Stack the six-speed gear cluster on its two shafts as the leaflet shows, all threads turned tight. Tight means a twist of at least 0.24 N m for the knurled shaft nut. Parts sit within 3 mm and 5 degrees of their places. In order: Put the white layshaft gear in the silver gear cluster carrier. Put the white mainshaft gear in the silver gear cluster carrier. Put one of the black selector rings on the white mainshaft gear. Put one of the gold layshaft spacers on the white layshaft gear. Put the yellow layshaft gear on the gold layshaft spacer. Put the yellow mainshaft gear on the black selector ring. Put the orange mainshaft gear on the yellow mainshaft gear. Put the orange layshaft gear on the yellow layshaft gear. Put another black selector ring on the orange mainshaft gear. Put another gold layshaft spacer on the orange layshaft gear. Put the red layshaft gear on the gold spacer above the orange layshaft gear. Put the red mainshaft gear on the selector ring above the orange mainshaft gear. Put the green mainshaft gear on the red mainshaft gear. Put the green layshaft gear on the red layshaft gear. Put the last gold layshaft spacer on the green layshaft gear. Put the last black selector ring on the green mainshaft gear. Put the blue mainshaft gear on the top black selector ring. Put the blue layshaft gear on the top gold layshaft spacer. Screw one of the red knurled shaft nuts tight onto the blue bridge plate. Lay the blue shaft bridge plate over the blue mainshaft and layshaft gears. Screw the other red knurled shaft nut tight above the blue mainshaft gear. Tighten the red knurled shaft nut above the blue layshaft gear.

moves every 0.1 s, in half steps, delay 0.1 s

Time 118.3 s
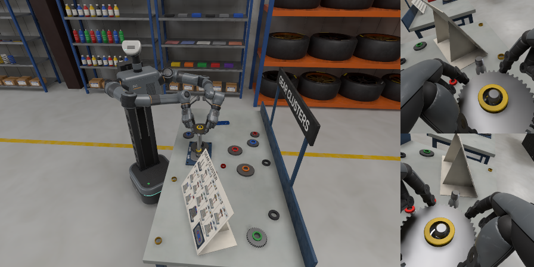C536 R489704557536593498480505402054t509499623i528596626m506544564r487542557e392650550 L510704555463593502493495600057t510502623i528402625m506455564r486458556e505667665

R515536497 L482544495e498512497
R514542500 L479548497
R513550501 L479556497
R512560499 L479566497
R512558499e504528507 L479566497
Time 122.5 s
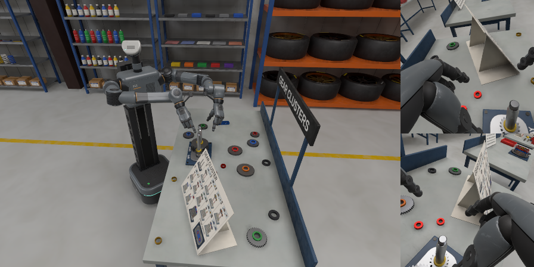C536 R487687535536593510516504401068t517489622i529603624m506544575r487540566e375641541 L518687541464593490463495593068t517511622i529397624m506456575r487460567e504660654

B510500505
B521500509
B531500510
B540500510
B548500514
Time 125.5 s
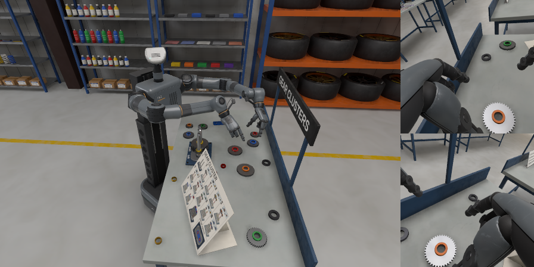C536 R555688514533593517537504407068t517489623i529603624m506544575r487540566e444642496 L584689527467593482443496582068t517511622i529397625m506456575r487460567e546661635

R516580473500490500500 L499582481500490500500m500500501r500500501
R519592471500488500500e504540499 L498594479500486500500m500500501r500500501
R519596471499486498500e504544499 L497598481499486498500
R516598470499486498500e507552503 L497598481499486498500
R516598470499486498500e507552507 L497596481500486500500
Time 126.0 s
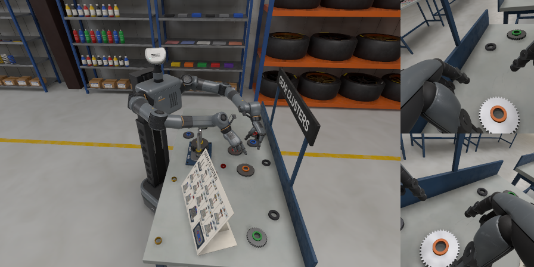C536 R559711508530593520546504411065t517491623i529601625m506544575r487540566e445653496 L583712522469593479435496576064t517508623i529399625m506456575r487460567e544671633

R516594473499488498500e508550512 L495592482500486500500
R514584474502490499500e512546514 L498584482499488498500
R512566478502492499500 L498566487499492498500
R507546486499496498500 L496546491
R503524493 L497522495500498500500
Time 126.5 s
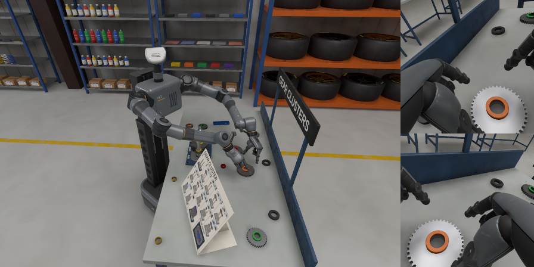C536 R563735500528593524555504417065t517491623i529601625m506544575r487540566e448666499 L583735517472593476427496568065t517509623i529399625m506456575r487460567e541681628

L500506500
hold
hold
R503518498 L502512496
R507538496 L506526494
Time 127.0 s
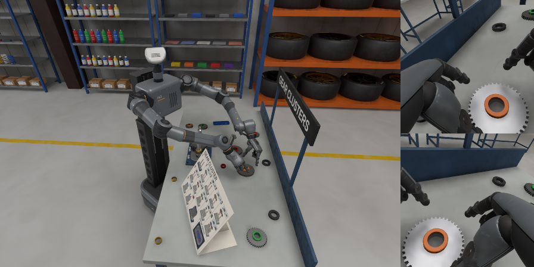C536 R564738499529593523556503417065t517491623i529601625m506544575r487540566e448668500 L583738516472593475427496568065t517509623i529399625m506456575r487460567e540682627

R505550497 L506538494
R503548498 L506542494
R502538499e507518514 L502538496
R500528500 L499532498
L500524500
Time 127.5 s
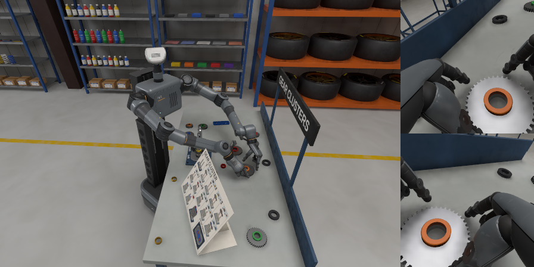C536 R565750499528593523556504417065t517491623i529601625m506544575r487540566e451675504 L584748515472593475427496568065t517509623i529399625m506456575r487460567e538686622

R498504501 L500518500
L500510500
hold
hold
Ri500499500
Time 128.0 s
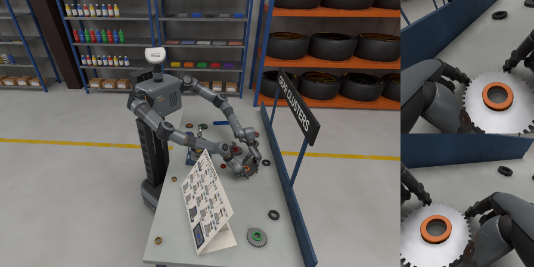C536 R565751499529593523556503417065t517491623i529602625m506544575r487540566e451676505 L584752515472593475427497568065t517509623i529399625m506456575r487460567e537688621

hold
hold
R503502501t500505500i500495500 L497504499t500494501i500505500
R505502504t500506500i499489500 L495504496i499511500
R507504507t500506500i500494500 L492504496t500494500e501496497
R509504506t500506500i500494500 L491506494i500505500e501496497
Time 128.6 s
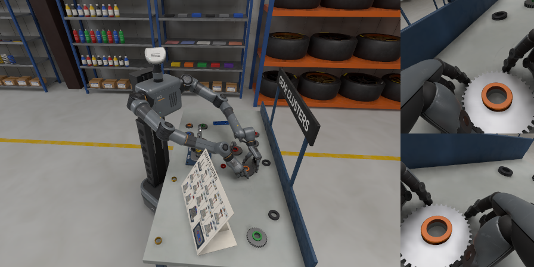C536 R565751499529593523556503417060t517494623i528597625m506544575r487540566e451676505 L584751514472593475427497568060t517505624i528402625m506456575r487460567e537688621

R510506508t500503500i500498500 L490508492t501500500e498500494
R511506509t500510502i499491501m500500499r500500499 L489508491t501493502i499508501m500500498r500500498
R512506511t502517502i499485501m500500497r500500497 L488506489t502485502i499516501m500500497r500500497
R512506514t503523502i498480501 L485506488t502480502i498520501
Rt504523501m500500497r500500497 L485508488t503481502m500500497r500500497
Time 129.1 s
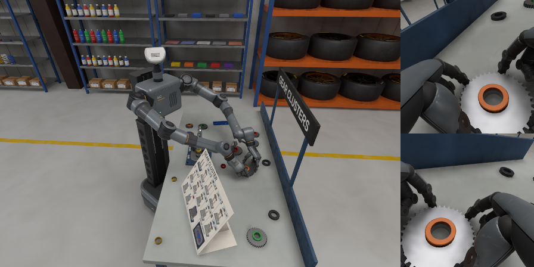C536 R567751500528593523555503417055t514496623i528592625m506544573r487540565e453676507 L582751514473593475426497567056t515504624i528406625m506456574r487460565e537687620

Rt505522501m500500497r500500497 L487508487498502501500t504482502m500500497r500500497
Rt506522501m500500497r500500497 Lt505482502m500500497r500500497
R511508512 Lm500500497r500500497
Rm500500497r500500497
Lt506481502m500500497r500500497
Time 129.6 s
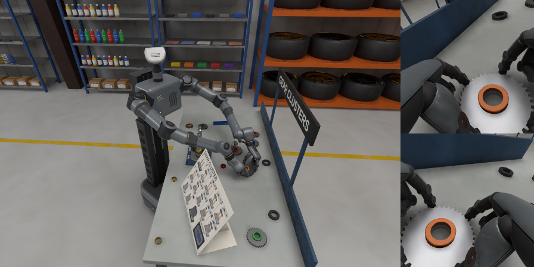C536 R567751500528593522554503416054t513497623i528591625m506544569r487540561e453676508 L582751513473593475425496566055t514503624i528407625m506456569r487460561e537687620

hold
Rt507522502i498482500m500500497r500501498 Lm500500497r500499498
hold
R512506514 L485506488
R510492515t508522501m500501499r500502499 L485494488t507481502m500499498r500499499
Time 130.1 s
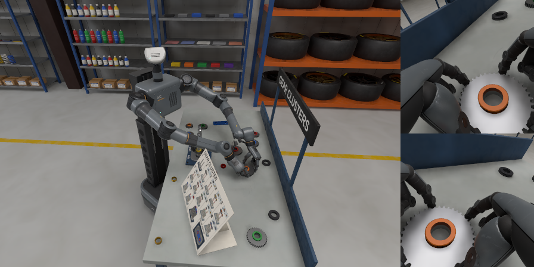C536 R567751500528593522555503416054t514497623i528591625m506544565r487541557e453676508 L582751513473593475425496567055t514503624i528407625m506456565r487459558e537687620

R508476516 L486476490
R507454524 L483454499
R498432540 L474432512497506499500
R488420561501502497500t509521501i497481499e493456478 L466422532496510501500t508483502r500499499
R483418576501506497500e492452481 L462418544497512502500
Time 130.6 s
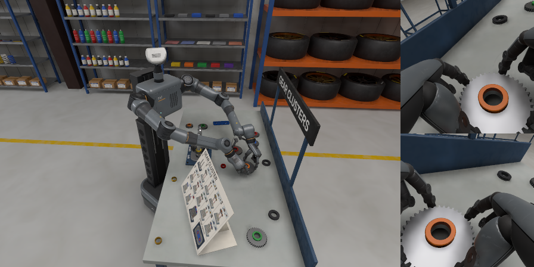C536 R566744502528593522554504416053t513499623i528592625m506545564r486543556e451672504 L582744516473593476426496567055t514501624i528406625m506455563r487458557e539685626

R480418585501508497500t504520501e496458486 L459420554498514501500
R478420589503508498500e499462491 L458422559498516501500
R476418590503510498500e503460498 L456420560498516504500
R473416593501510497500 L454420562498516504500t508484501i497520500e502446571
R473416593501508497500 L456420560498516501500
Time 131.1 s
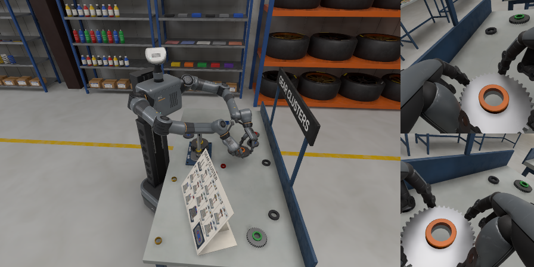C536 R558725521530593519546504411052t510500623i528591625m506545564r486543556e449661499 L575724533471593478433496574054t514501624i528406625m506455563r486457556e542675648

R475418593502508499500 L457420562499516503500
R477418592502508499500 L456420563499516503500t509483502i497519500
R476418590501508497500 L454422562498516504500
R475418589501508497500e527462530 L454424562498516504500
R476422586501508497500e527458533 L455426559499516503500
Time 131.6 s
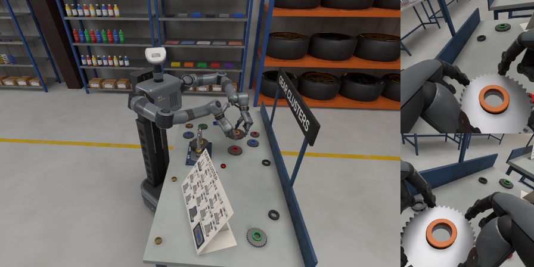C536 R550705542532593516535504407052t509500623i528591625m506545564r486543556e453653502 L568704552469593481441497581055t515502624i528407625m506455563r486457556e539659667

R479430577501508497500 L457434550499516503500
R484438566501504497500 L461444543499514503500t502482502
R491448552501502497500 L466454532
R494462542 L469466523
R501474526 L475480509
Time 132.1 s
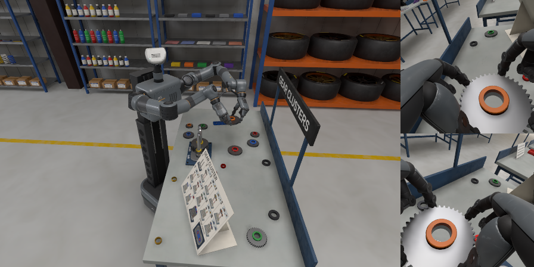C536 R543689559533594513527503404051t509500623i528591625m506545564r486543556e458645510 L562689567468593483448497585054t512501624i528408625m506455563r486457556e530645680

R504486514
hold
L483498492499506503500
L481498493
hold
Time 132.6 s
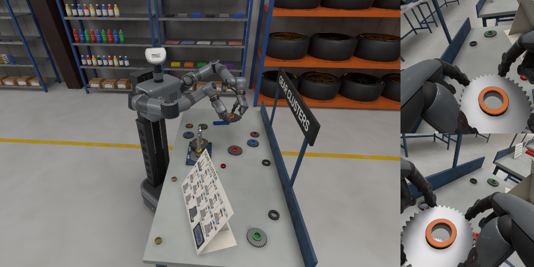C536 R542687561533594512527503404051t509501623i528591625m506545564r486543556e459644511 L561687569467593484448497585053t510501624i528408625m506455563r486457556e528642681

B493500497
B481500491
B469501483
B458501476
R496484512 B449501473
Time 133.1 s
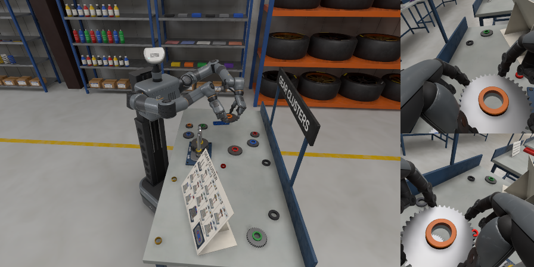C536 R536688563533594512524504403051t509501623i528591625m506545564r486543556e451644515 L556687570466593485450496587053t510501624i528408625m506455563r486457556e524642683

L473494496 B442502471
R506490508 B439502468
B438502469
L482498495 B440502472
B445501473
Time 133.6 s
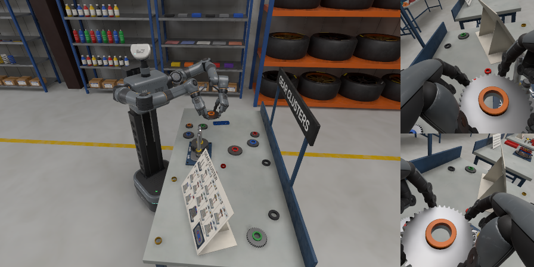C536 R506687572535594508513503401051t509501623i528591625m506545564r486543556e418644534 L526687577465593489461496592053t510501624i528408625m506455563r486457556e510642693

B452501477
B462501481
R515494504 L487500494 B474501486
B487500495
hold
